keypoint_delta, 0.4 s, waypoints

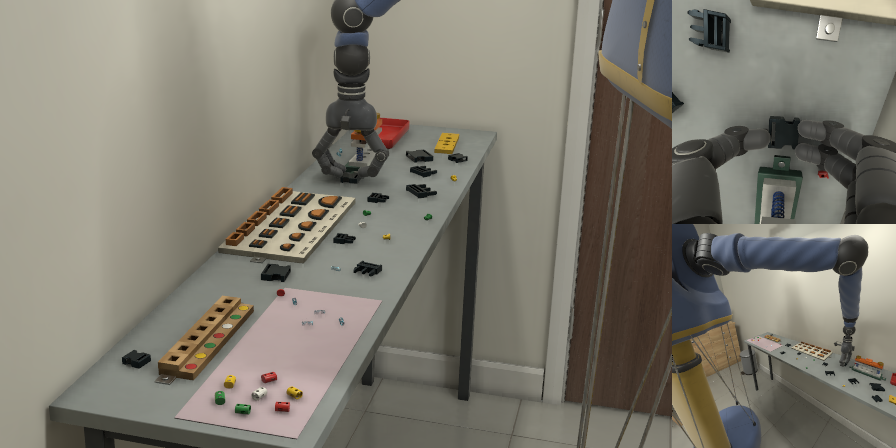R 39 711 2206, 1 100 1, -97 0 23, 30, tips 0 -28 159, 15 25 159, -15 25 160. Base. Camera 722, 0 35 94, 100 -1 0

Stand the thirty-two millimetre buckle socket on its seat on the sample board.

R500468501485500503514500496t500504498i500496500m500496499 B500500500
